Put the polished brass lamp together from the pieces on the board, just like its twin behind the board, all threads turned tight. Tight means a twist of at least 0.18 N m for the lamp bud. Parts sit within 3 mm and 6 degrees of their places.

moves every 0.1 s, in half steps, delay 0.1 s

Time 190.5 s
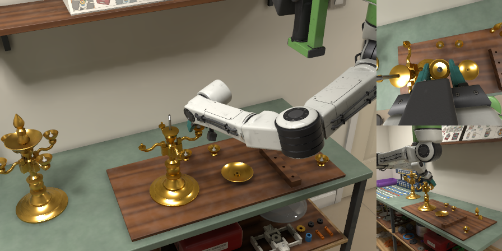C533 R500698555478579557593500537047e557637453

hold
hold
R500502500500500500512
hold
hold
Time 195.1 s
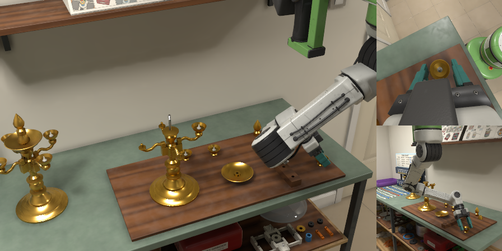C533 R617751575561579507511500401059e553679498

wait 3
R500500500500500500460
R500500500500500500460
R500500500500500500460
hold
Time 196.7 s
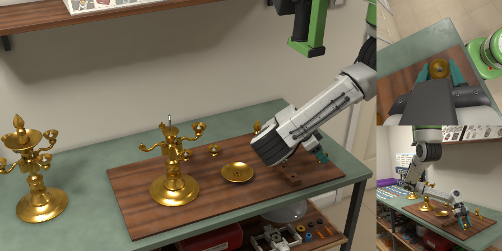C533 R613745576560579511518500402048e551676495

R403450512500438500500
R385452516499426498500
R378452514499424498500
R375452513500424500500
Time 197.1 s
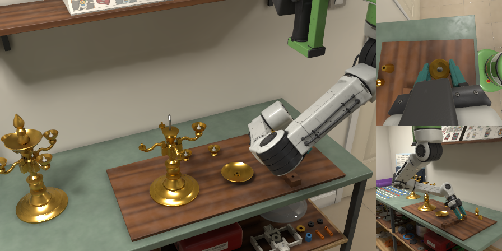C533 R591735579548579538563499422048e555670476

R375452511501424502500
R375452511501424502500e516476454
R372454510500426500500e509478466
R371454508500426500500
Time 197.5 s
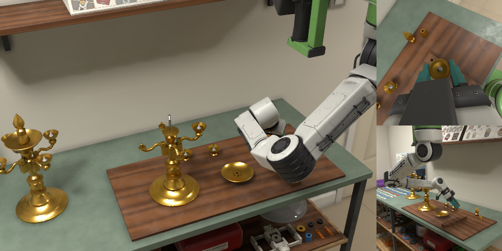C533 R564725581520579558595500467048e558665466

R370454507500426500500
R372452504501426502500
R371454502501426502500
R372454500500426500500
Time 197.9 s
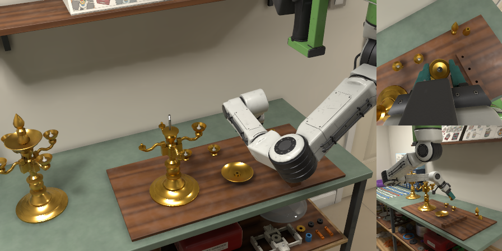C533 R536715582487579560598500521048e558664466

R372454495500424500500
R372454489498424501500
R373454482498424501500e467494546
R375452476499424503500e463486550
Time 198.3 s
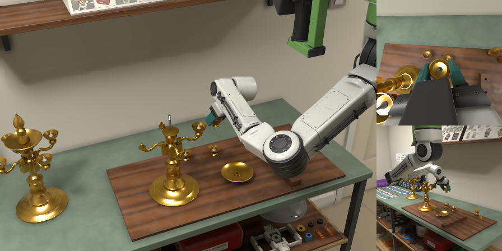C533 R509705580458579545572499569048e553665473

R377452469499424503500e460480556
R381454463498424501500e458474561
R383454458498424501500e457466563
R394456460498428501500e460462565
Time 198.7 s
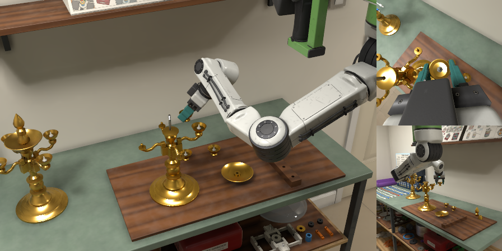C533 R483695572441579516525500597048e545659485

R412462465498438501500e466464560
R437474474498456501500e476472547
R463488485498474501500e486484530
R484498494500488500500e494494516
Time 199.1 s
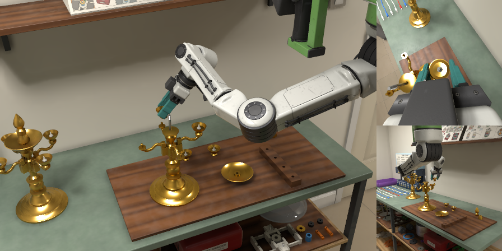C533 R468690567439579495491500600048e540653495

R495500498
hold
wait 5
R500502500
R500506500
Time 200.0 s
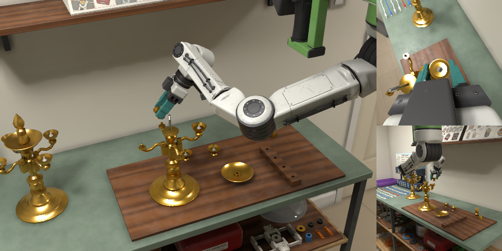C533 R468690566439579494489500599048e540653495

R500510500
R503512501
R503512501
R500510500
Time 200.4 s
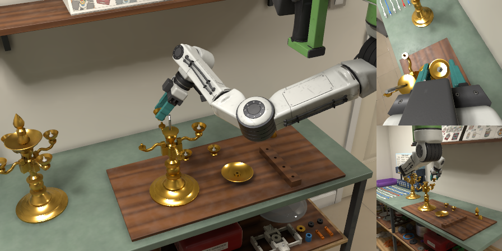C533 R468692566439579494489500599048e540655496

R500510500
R500510500
R500512500
R502512499
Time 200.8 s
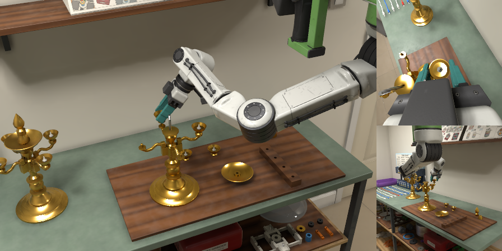C533 R468695566439579494489500599048e541656496

R502510499
R500510500
R500512500
R501512502
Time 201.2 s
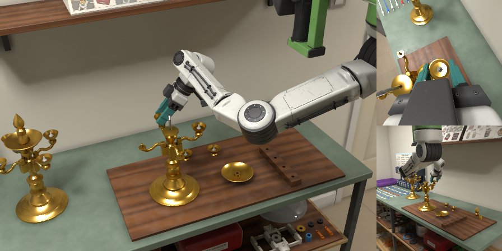C533 R468697566439579494489500599048e541658496

hold
R502502499
hold
hold
R500500500500500500512
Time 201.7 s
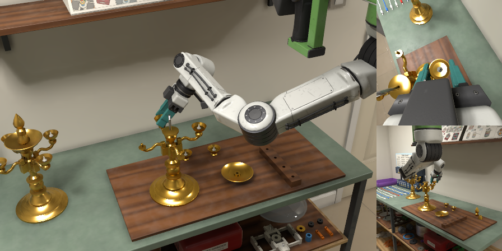C533 R468698567439579494489500599048e541658496

hold
hold
hold
hold
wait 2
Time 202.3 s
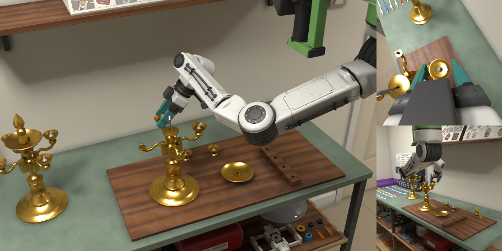C533 R468698567439579494489500599060e541658496

R500476500
R502448499e488468498
R514448507500492500500
R531470513498482501500
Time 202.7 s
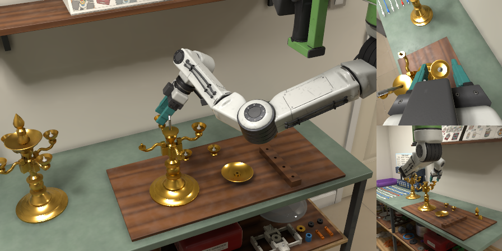C533 R468692567439579493489500599060e540654496

R554506530500470500500
R567534537500460500500
R565568542500458500500e505534574
R550594542498462501500e512540575
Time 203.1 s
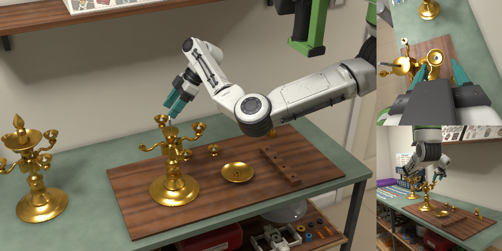C533 R480695573442579479466499594060e540658508

R534610540498466501500e518546579
R526614541500468500500e524546583
R520612543502466499500e527538595
R518608549502462499500e531524611
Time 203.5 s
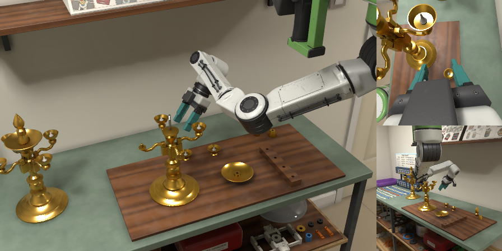C533 R487718582449579465443500582060e544667526

R517594545500462500500
R515576537500468500500
R511550526500480500500
R504526516503490501500
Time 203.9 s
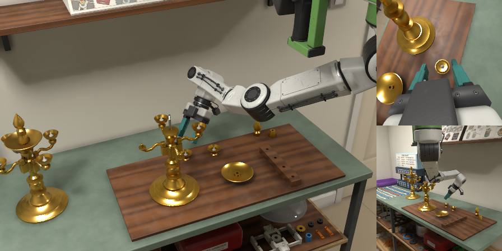C533 R490737590460578452424501565060e551668548

R501508508503496501500
hold
R501500502500500500500
hold
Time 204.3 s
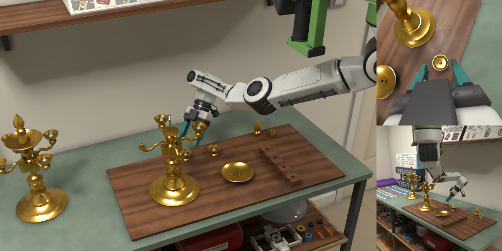C533 R491739592461579452422500563060e552667550

hold
R491514489
R483532479
R482546477
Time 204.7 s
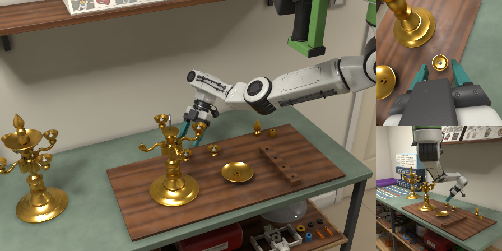C533 R489741590461579452422500562060e552668551

R487550484
R494542492
R499526498
R498510501
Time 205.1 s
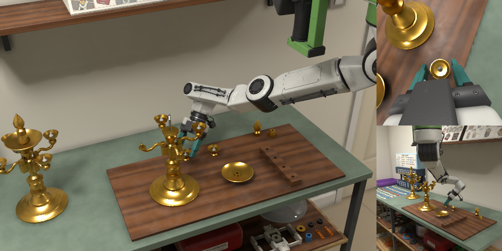C533 R487751587462578451422500562060e555667556

hold
R500500500
hold
hold
R500498500500500500460
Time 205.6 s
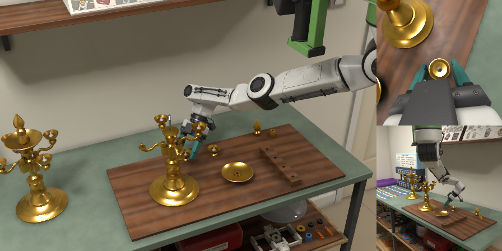C533 R487752587461579452422500563060e555667557

R500498500500500500460
R500498500500500500460
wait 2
R500500500500500500460
R500500500500500500490
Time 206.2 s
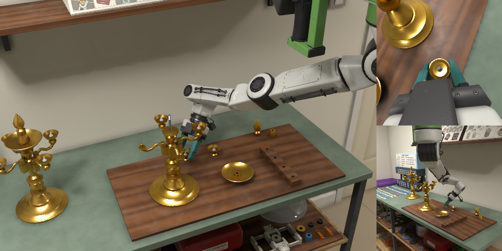C533 R487752587461579452422500562048e555667557

R500500500500500500490
R500492500500500500490
R500480500
R498452496500502500500e475504452
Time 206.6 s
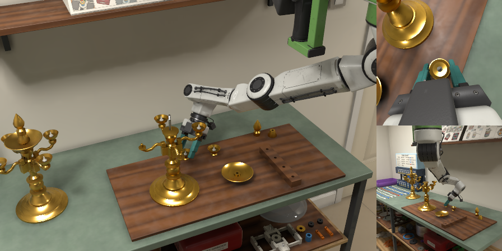C533 R487750588461579452422500563048e554667555

R498420494500508500500e463498427
R495400489500518500500e459494409
R493396483500530500500e463492401
R493398479499538498500e466488399
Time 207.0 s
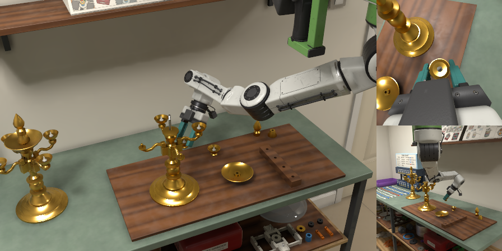C533 R486731586455579458431499572048e547667536

R492392475497548499500e469478394
R490384472498556501500e470466387
R488378466500562500500e475456383
R485380463499564498500e484452383
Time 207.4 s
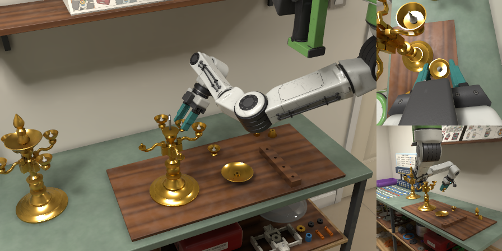C533 R484707580442579478464499593048e540661512

R476386458500568500500e494450381
R468396450500572500500e505452377
R456416436500572500500e518460377
R444440424500570500500
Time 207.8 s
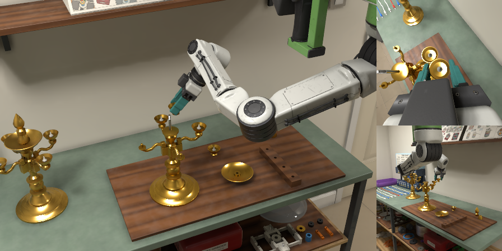C533 R478686570439579509514500599048e541651487

R434470415500566500500
R428490411503560501500
R431506412503556501500
R438514413501554502500
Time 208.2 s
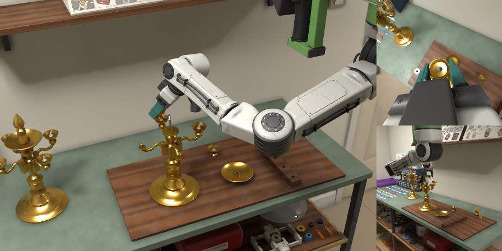C533 R464683552450579534556500583048e548651471

R450522423501550502500
R461528434501544502500
R474524454501530502500
R487518475499516503500
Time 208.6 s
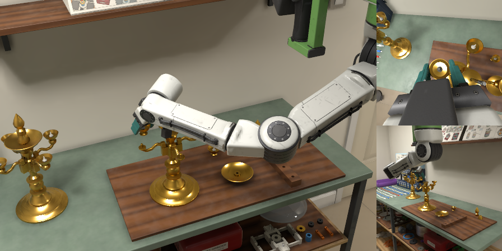C533 R455689538462579549579499562048e550655471

R495508489498506501500
hold
hold
hold
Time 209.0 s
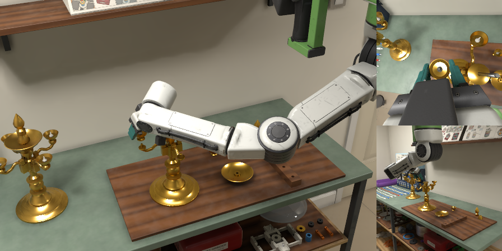C533 R455690537463579549580500560048e549655472

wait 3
R500500500
R500506500
R501510502
R501512502e500500500
R501510502
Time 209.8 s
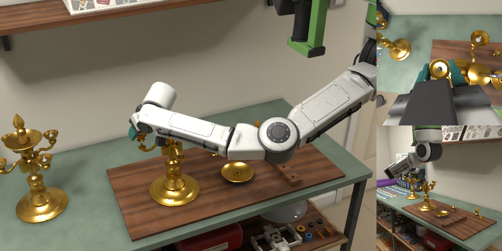C533 R454691537463579549580500560048e550655472

R500510500
R500512500
R500512500
R500510500
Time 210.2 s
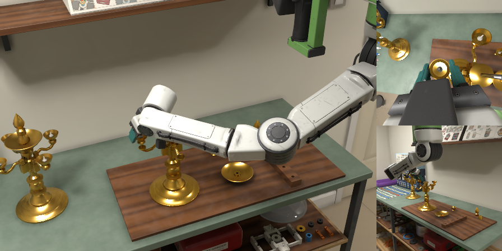C533 R454694537463579549580500560048e550656472

R501510502
R501510502
R500510500
R500510500
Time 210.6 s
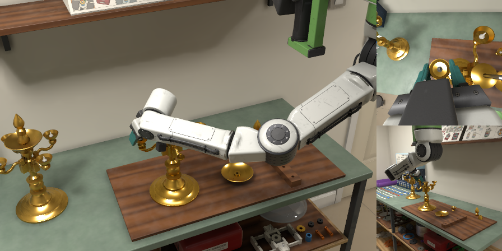C533 R454696537463579549580500560048e550658473

R500510500
R500506500
hold
hold
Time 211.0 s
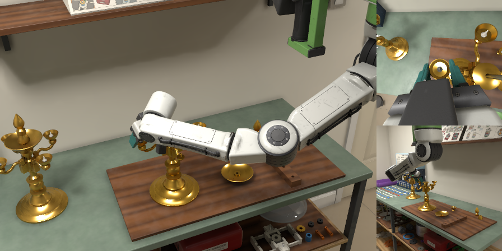C533 R454698537463579549580500560048e550658473

R502502499500500500512
hold
hold
hold
hold
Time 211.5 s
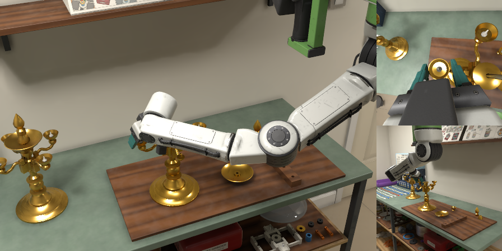C533 R454698537463579549580500560060e550659473

R500498500
R500484500
R500456500
R504438509500496500500
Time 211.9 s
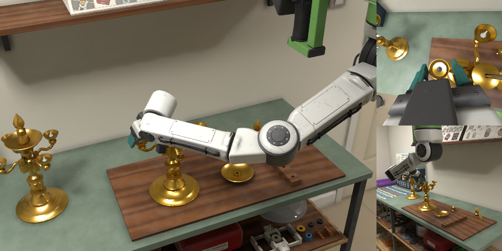C533 R454694537463579549580500560060e550657472

R515438526500490500500e496468484
R531444548500480500500
R546444568500470500500
R557452584500464500500
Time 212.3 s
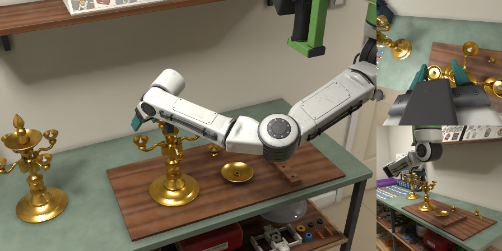C533 R460682546457579544571500570060e549651470

R565466592500460500500
R568488591500456500500e475476532
R572518585502456499500e474492546
R571546576502460499500
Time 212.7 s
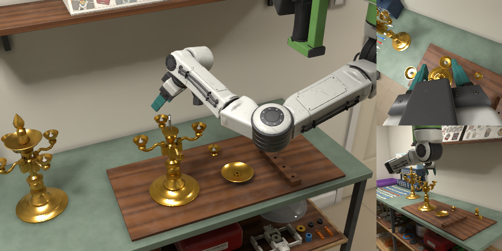C533 R475679565445579528547500589060e544647476

R568570565501462497500
R565582557499464498500
R566590553500464500500e494548570
R566592548500464500500
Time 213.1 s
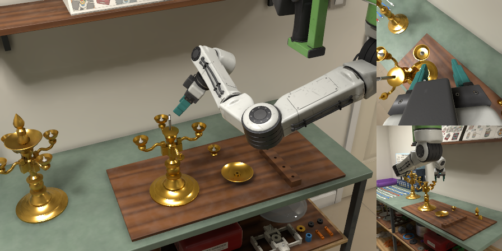C533 R489696578440579513521500598060e542656489

R567592546500464500500
R566594544500462500500
R565594542500462500500e518556584
R567594541500462500500e523552586
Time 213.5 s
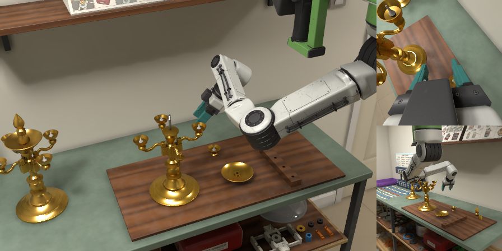C533 R503716587439579496494500600060e545669506

R566594539500464500500e529554585
R565588536500466500500e534552581
R554574530500472500500e533540569
R540554522500480500500
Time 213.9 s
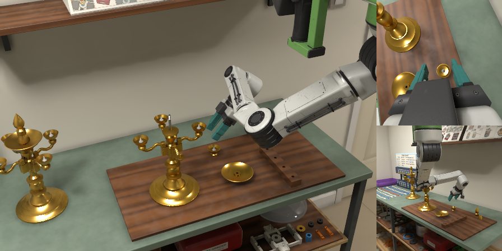C533 R516735595441579481469500595060e552679523

R523532514500488500500
R511514506500494500500
hold
hold
